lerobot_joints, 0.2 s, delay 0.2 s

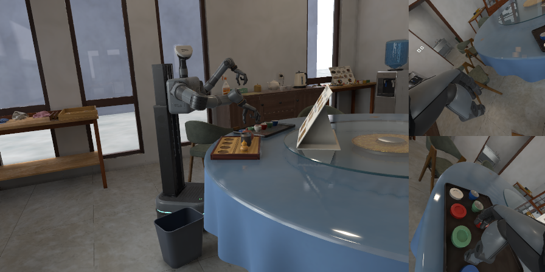R joints 58 59 -68 127 41 -67 63, 531 -49 825, 1 -1 -100, 92 38 0, 65, tips 17 6 124, 27 88 125, 6 88 125, -13 40 66. L joints -17 68 60 117 80 -100 10, 375 554 1046, -1 0 -100, -99 -11 1, 22, tips 17 -28 123, 25 -66 125, 6 -66 124, -13 -40 67. Torso joints 525. Base. Camera 820 -2041 1212, -29 93 -23, 96 29 -7
{"right_j1.pos": 57.6, "right_j2.pos": 59.4, "right_j3.pos": -68.3, "right_j4.pos": 126.5, "right_j5.pos": 40.8, "right_j6.pos": -66.5, "right_j7.pos": 63.2, "right_grip.pos": 68, "right_thumb_x.pos": 16.7, "right_thumb_y.pos": 6.0, "right_thumb_z.pos": 123.7, "right_index_x.pos": 27.3, "right_index_y.pos": 87.9, "right_index_z.pos": 124.7, "right_middle_x.pos": 5.6, "right_middle_y.pos": 87.8, "right_middle_z.pos": 124.9, "right_ring_x.pos": -13.1, "right_ring_y.pos": 40.1, "right_ring_z.pos": 66.3, "left_j1.pos": -17.2, "left_j2.pos": 68.3, "left_j3.pos": 60.0, "left_j4.pos": 117.5, "left_j5.pos": 80.5, "left_j6.pos": -100.2, "left_j7.pos": 10.0, "left_grip.pos": 23, "left_thumb_x.pos": 17.0, "left_thumb_y.pos": -27.5, "left_thumb_z.pos": 123.5, "left_index_x.pos": 25.2, "left_index_y.pos": -66.0, "left_index_z.pos": 124.7, "left_middle_x.pos": 5.6, "left_middle_y.pos": -66.2, "left_middle_z.pos": 124.4, "left_ring_x.pos": -13.1, "left_ring_y.pos": -40.3, "left_ring_z.pos": 66.6, "t1.pos": 525.2, "forward.pos": 0.0, "left.pos": 0.0, "turn_left.pos": 0.0}

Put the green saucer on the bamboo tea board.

{"right_j1.pos": 57.8, "right_j2.pos": 55.9, "right_j3.pos": -69.9, "right_j4.pos": 123.9, "right_j5.pos": 40.6, "right_j6.pos": -63.9, "right_j7.pos": 59.6, "right_grip.pos": 68, "right_thumb_x.pos": 16.8, "right_thumb_y.pos": 5.6, "right_thumb_z.pos": 123.7, "right_index_x.pos": 27.0, "right_index_y.pos": 88.1, "right_index_z.pos": 124.7, "right_middle_x.pos": 5.6, "right_middle_y.pos": 88.0, "right_middle_z.pos": 124.9, "right_ring_x.pos": -13.2, "right_ring_y.pos": 40.1, "right_ring_z.pos": 66.4, "left_j1.pos": -17.2, "left_j2.pos": 68.4, "left_j3.pos": 60.1, "left_j4.pos": 117.5, "left_j5.pos": 80.5, "left_j6.pos": -100.3, "left_j7.pos": 10.0, "left_grip.pos": 23, "left_thumb_x.pos": 16.9, "left_thumb_y.pos": -27.7, "left_thumb_z.pos": 123.5, "left_index_x.pos": 25.3, "left_index_y.pos": -66.0, "left_index_z.pos": 124.7, "left_middle_x.pos": 5.6, "left_middle_y.pos": -66.6, "left_middle_z.pos": 124.1, "left_ring_x.pos": -13.3, "left_ring_y.pos": -40.2, "left_ring_z.pos": 66.7, "t1.pos": 525.0, "forward.pos": 0.2, "left.pos": 0.0, "turn_left.pos": 0.0}
